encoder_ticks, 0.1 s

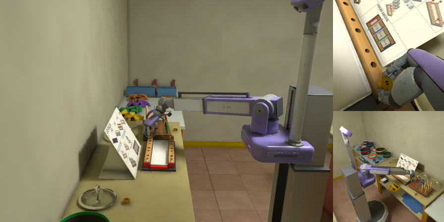R joints 38 81 198 37 -72 -80, 664 -339 903, 0 0 -100, 84 55 0, 26, tips 15 26 122, 24 66 123, 6 67 123, -8 31 78, -18 32 70. Torso joints 707. Base. Camera 596 1578 1659, -2 -96 -29, -100 1 2
2480,2972,198,2470,1234,1133,26,15,26,122,24,66,123,6,67,123,-8,31,78,-18,32,70,707,0,0,2048

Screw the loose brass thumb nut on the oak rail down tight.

2480,2972,198,2470,1234,1133,10,16,33,120,24,63,123,6,65,121,-8,30,76,-18,32,69,707,0,0,2048
